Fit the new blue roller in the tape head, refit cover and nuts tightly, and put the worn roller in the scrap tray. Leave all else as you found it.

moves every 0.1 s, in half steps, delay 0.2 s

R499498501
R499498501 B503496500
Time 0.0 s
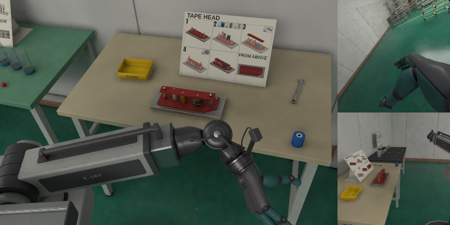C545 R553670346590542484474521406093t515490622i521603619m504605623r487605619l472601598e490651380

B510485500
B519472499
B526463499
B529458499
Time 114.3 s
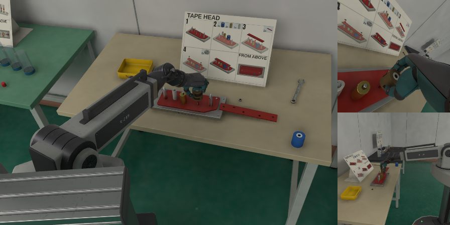C545 R509734518517598509587481545037t515519622i524571623m506572623r492528565l483530557e465686477

R457452542501492496500
R434472567501486496500t502519495i498491498m500492497
R421490580503480494500t502521494i498490498m500491497
R417498584504476493500t503523493i498489498m500490497
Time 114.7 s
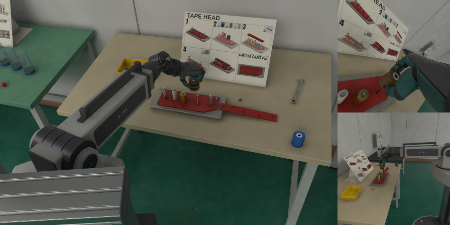C545 R504722522518598510586480547038t514519622i524571623m506572623r492528564l483530557e461677479

R414502584507474493500
R414502584507470493500
R416502582507468493500
R414502584509468494500
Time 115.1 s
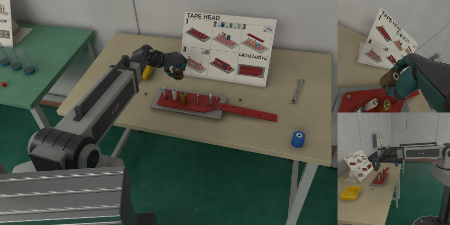C545 R487720540521597515576474560037t515519622i524571623m506571623r492528564l483530557e449677489

R414502584511470494500
R414502584511470494500
R416502582510468496500
R417502584510470496500
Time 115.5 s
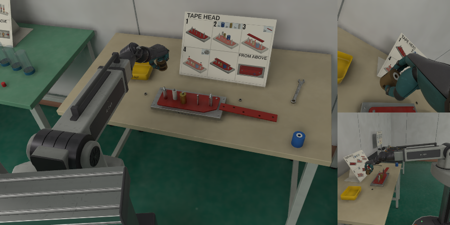C545 R469721558522594525559467573037t515519622i524571623m506571623r492528564l483530557e439680499

R417502584510472496500t501522494i499489498
R417506584509476497500
R421520580507480499500
R430536571506484500500
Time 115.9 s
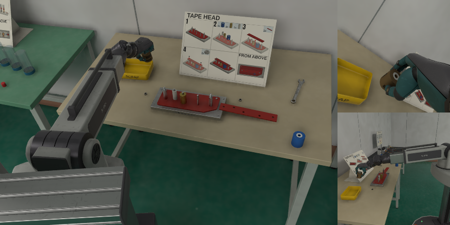C545 R451721576519591536541459582037t515519622i524571623m506571623r492528564l483530557e430683510

R450550552504490501500
R470556532
R487550515
R494538506
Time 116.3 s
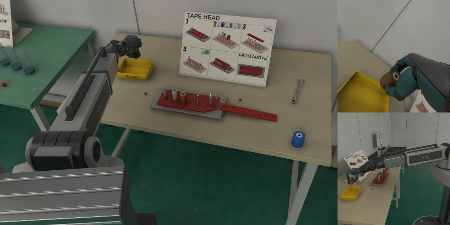C545 R436727591516590541532456584037t515519622i524571623m507571623r492528564l483530557e421691521

R500518500
R501506501
hold
hold
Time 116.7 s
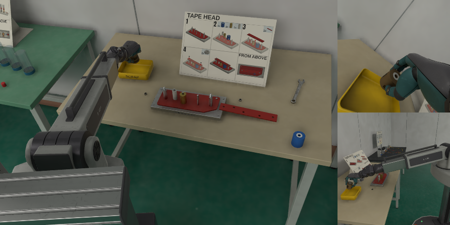C545 R434735593515590541531456584037t515519622i524571623m507571623r492528564l483530557e420698523

R501500499
hold
hold
hold
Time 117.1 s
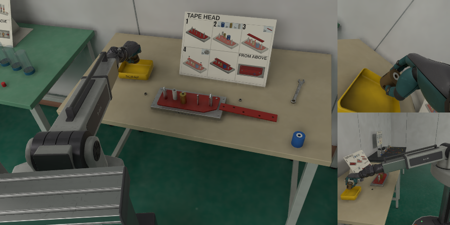C545 R434735593515590541531456584037t515519622i524571623m507571623r492528564l483530557e420698523

R501514501
R503530500
R503542500
R501548499
R500548500
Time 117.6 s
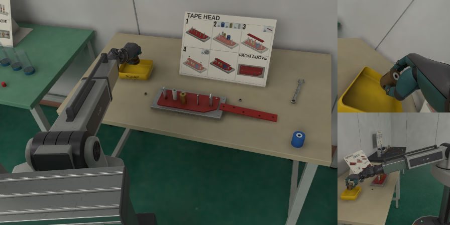C545 R434739593515590541531456584037t515519622i524571623m507571623r492528564l483530557e420700523

R500540500
R500530500
R501520501
hold
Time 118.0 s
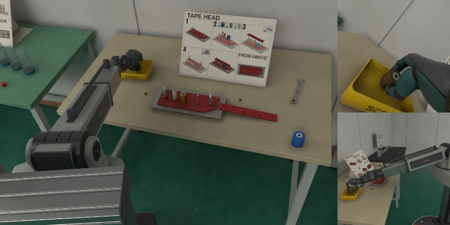C545 R434748593515590541531456584037t515519622i524571623m507571623r492528564l483530557e420709524

hold
Rt504521495i498487498
hold
R501502501
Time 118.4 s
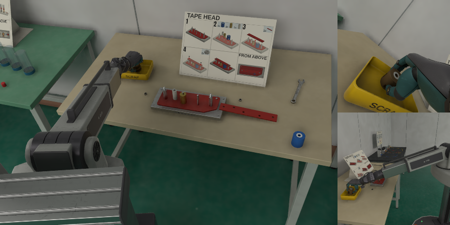C545 R434750593515590541531456584037t514521621i525572623m507573623r492528564l483530557e420710524

hold
hold
hold
R501500501
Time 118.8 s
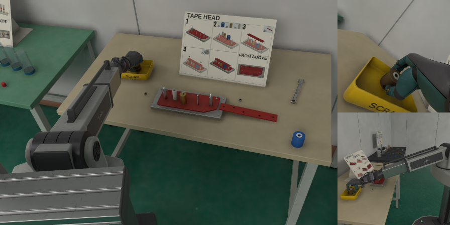C545 R434749593515590541531456584037t515520622i525572623m507572623r492528564l483530557e420710524

hold
hold
hold
R501500501
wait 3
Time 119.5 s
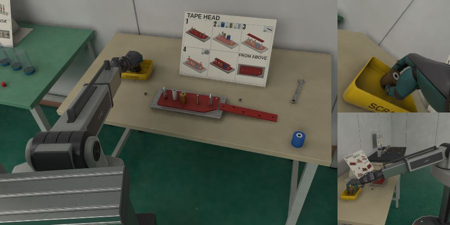C545 R434749593515590541531456584037t515519622i524571623m507572623r492528564l483530557e420709524

hold
Rt502513497i499494499m500495498r500500499
Rt500501500i500499500m500499500r500500499
Rt500499500i500501500m500501500r499500500
Rr499500500
Rt500500499i500501500m500501500r500500499
Rt500499500i500501500m500501500r500500499
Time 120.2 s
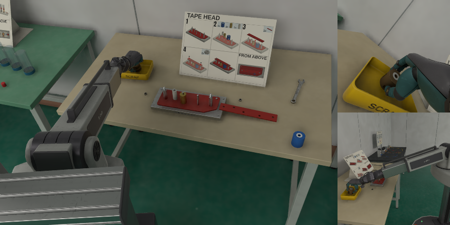C545 R434749593515590541531456584040t515517622i525572623m507573623r492528564l483530557e420709524

Rt500496500i500505500m500505500
Rt500493500i499511500m500510500r500500504l500499504
Rt500492500i499512500m500511500r499502509l500501508
Rt500496500i499507500l500501506
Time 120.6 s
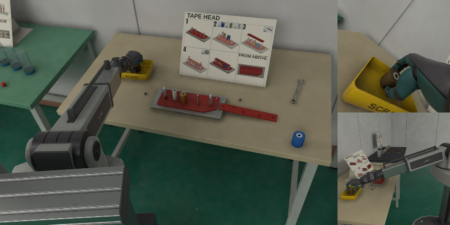C545 R434749593515590541531456584046t515515622i525576623m507576623r492528564l483530557e420709524

Rm500503500r499501505l500502509
Rr500501503
R500494500r500501503l500501506
R500478500r500501503l500501502
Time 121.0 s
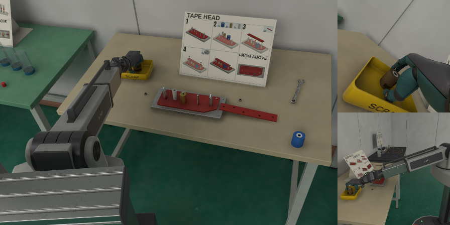C545 R434749593515590541531456584061t515510622i524585623m507585623r491530574l482531566e420709524

R501454501500502500500l500501502
R501426501l500501502
R510408493500504500500
R530404479500508500500
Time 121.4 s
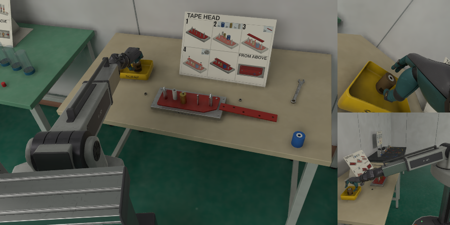C545 R434742593516590541532456584060t515510622i524585623m507585623r492531578l482532569e420705524

R556424460500512500500
R583462439500514500500
R601490423500516500500
R608500419501516499500
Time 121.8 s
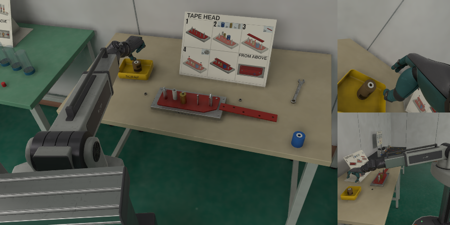C545 R442725587518590540537456582060t515510622i524585623m507585623r492531578l482532570e423689519

R608502419500518497500
R608502419499520499500
R606502419500522500500
R607502421500522500500
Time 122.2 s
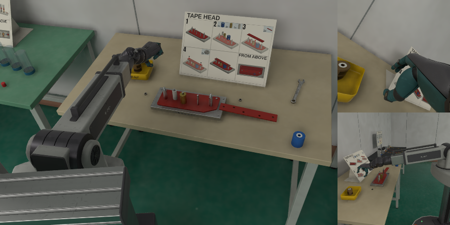C545 R465724569523590538547455576060t515510622i524585623m507585623r492531578l482532570e437688504

R607500421499522499500
R607500421499524499500
R607502421499526499500
R607502421499526499500
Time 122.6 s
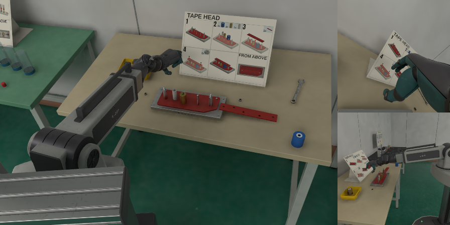C545 R488724551528590534558455568060t515510622i524585623m507585623r492531578l482532570e450688491

R608502419499524499500
R607502421499524499500
R607502421499526499500
R607502421499526499500
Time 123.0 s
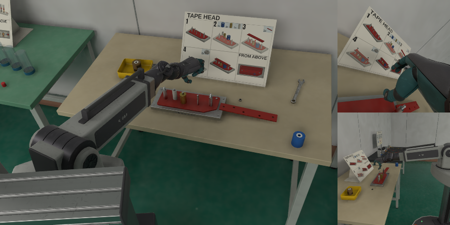C545 R510724533534590529569456557060t515510622i524585623m507585623r492531578l482532570e462687480

R607500421499526499500
R607500421499526499500
R610502421499524499500
R610502421499524499500
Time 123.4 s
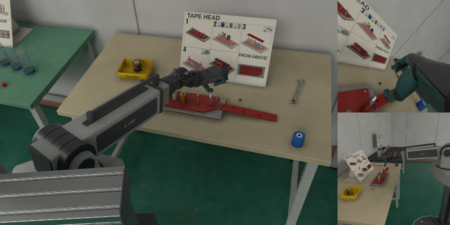C545 R536724513539590521579456542060t515510622i524585623m507585623r492531578l482532570e480687469

R608500422499524499500
R607500421499522499500
R607502421499522499500
R608500422499520499500
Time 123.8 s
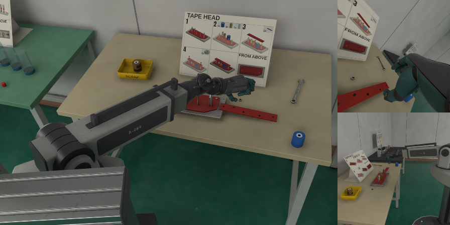C545 R556724497541590515585456530060t515510622i524585623m507585623r492531578l482532570e492687463

R608500422499520499500
R608500422500518497500
R606504422500516497500
R603512425499514499500
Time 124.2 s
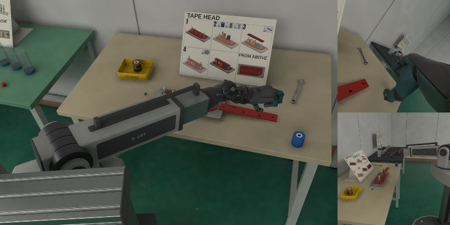C545 R578724479543590509588456518060t515510622i524585623m507585623r492531578l482532570e509688454

R588526436499512499500
R563546455499510499500
R537554475
R517550489
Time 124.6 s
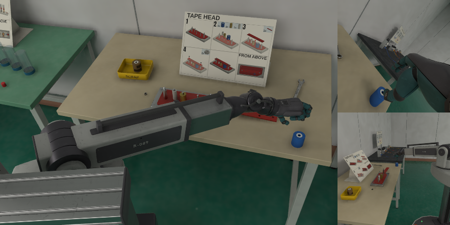C545 R598728463544590505589456510060t515510622i524585623m507585623r492531578l482532570e527691445

R506532497
R499516501
hold
hold
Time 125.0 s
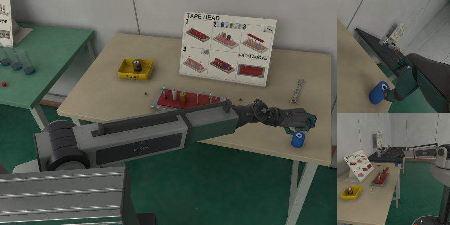C545 R602737461544590504589455509060t515510622i524585623m507585623r492531578l482532570e532699443

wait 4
R499498504
hold
R499498501
hold
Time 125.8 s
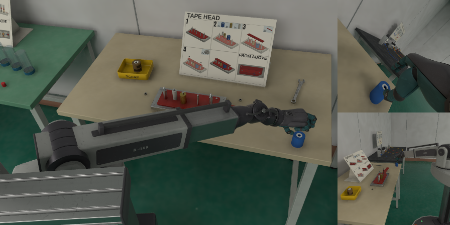C545 R601738461544590504589455509060t515510622i524585623m507585623r492531578l482532570e532700443

R499500501t500501500m500499500
R496512499t500502500i500501500
R494528494t500507500i500498500m500496500r500500498l501500499
R496542496t500501500i500499500m500499500r499500500l500500501
R497550500t500502500m500498500r500500499
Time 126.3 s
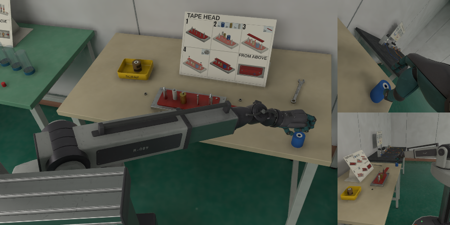C545 R601739460544589504589455509059t515511622i524585623m507584623r492531578l482532570e532700443

R499546501t500497500m500501500r500500501
R499536501t500498500
R499520501
R499508501i500499500r500500499
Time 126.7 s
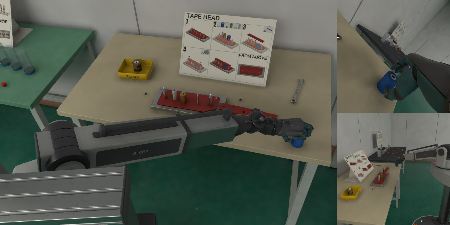C545 R601750460544589504589455509057t515512622i524584623m507583623r491531579l482532571e532710443

R499502501r500500499
hold
hold
hold
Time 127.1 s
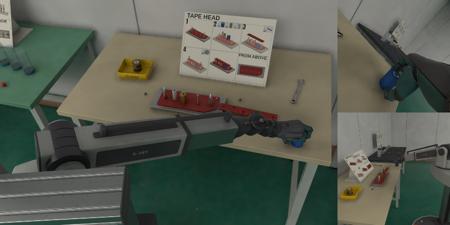C545 R601751460544590504589455509057t515511622i524583623m507583623r491531578l482532571e532711442

hold
Rt500503500i500499500m500497500
Rt500505500i500497500m500495500
Rm500495500
Ri500497500m500495500
Rt500502500i500498500m500495500
Rt500497500i500497500m500495500
Ri500502500m500495500
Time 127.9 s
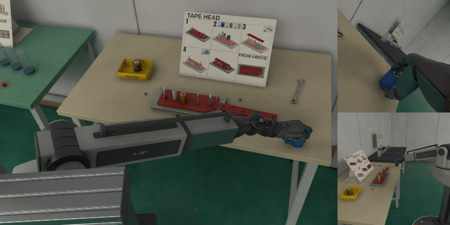C545 R601751460544590504589455509048t515515622i524580623m507577623r491531578l482532571e532711442

Rt501506499i500499500m500497499r500500499l501500499
Rt501516497i499494500m499493498r500499496l501499497
Rt502524494i499489499m499490496l502499496
Rt501521495m500489496r500499496l502499496
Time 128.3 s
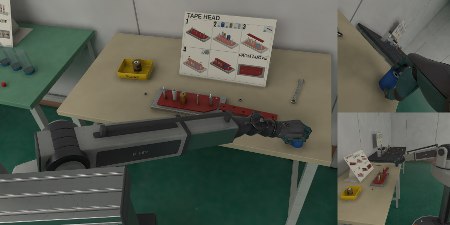C545 R601751460544590504589455509048t515514622i524580623m507574623r491531578l482532570e532711442

Rt501523494i499489498m500486496r500499496l502500496
Rm500487497r500499496l501499496
Ri499491499r500499496l501499496
Rr500499496l501499496
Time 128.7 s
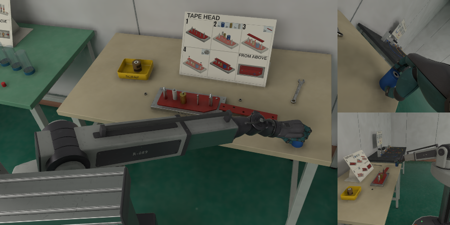C545 R601751460544590504589456509042t515518622i523576623m506573622r492530574l483531565e532711442

R499492501r500499496l501500497
R500478503r500499496l501500497
R500454503r500499496
R497432503
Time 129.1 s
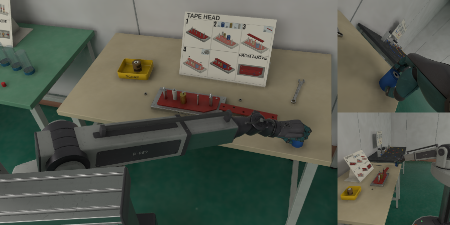C545 R601751460544590504589456509041t515517622i523575623m506572623r492529570l484530560e532711442

R494410503r500500496l500501499
R490392507500498503500
R473394518499494504500
R440418539500490506500
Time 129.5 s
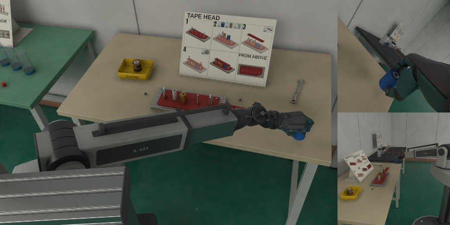C545 R600737460544590504589455509041t515517622i523575623m506572623r492528567l484530558e531699442

R414448556499488507500
R400476564499488507500
R393494568499488507500
R390500568498486510500
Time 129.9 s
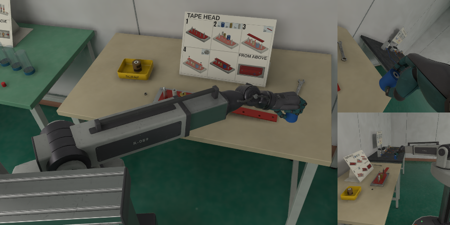C545 R589720467540591506590459514041t515517622i523575623m506572623r492528565l483531557e522683446

R393500568497486511500
R393500568497486511500
R392500569497484511500
R392500569497484511500
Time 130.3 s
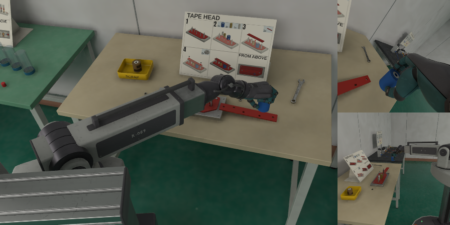C545 R567719481534594508591465523041t515517622i523575623m506572623r492528565l483531557e505680453

R393502568497486511500
R392502569497486511500
R392502569497486508500
R393500568497488508500
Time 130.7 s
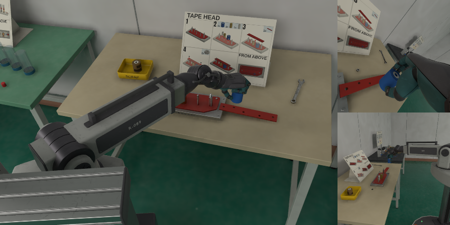C545 R544719496526596509590472534041t515517622i523575623m506572623r492528565l483531557e489677462

R399500565497490508500
R412500558499492507500
R427504549499494504500
R446508536499496504500
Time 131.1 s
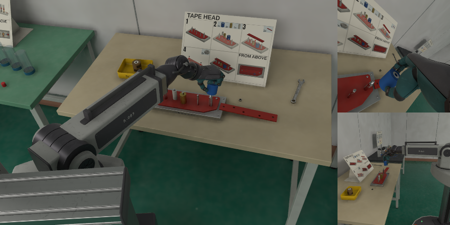C545 R519719511519598509588479543041t515517622i523575623m506572623r492528565l483531557e470675473

R464508524
R483506514
hold
hold
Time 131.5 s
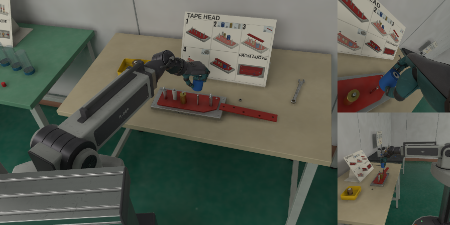C545 R509720518517598508587481545041t515517622i523575623m506572623r492528565l483531557e465675476

R501502501
hold
hold
hold
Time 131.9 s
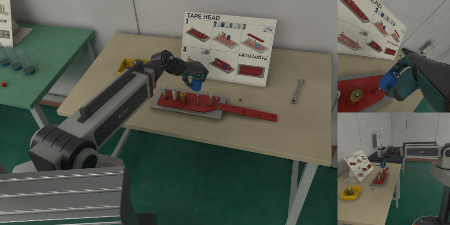C545 R509721518517598509587481545041t515517622i523575623m506572623r492528565l483531557e464675477

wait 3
R501500501
hold
Rt500524494i500493500m500489497r500501497
hold
R499502501501500499500
R501510504504500490500
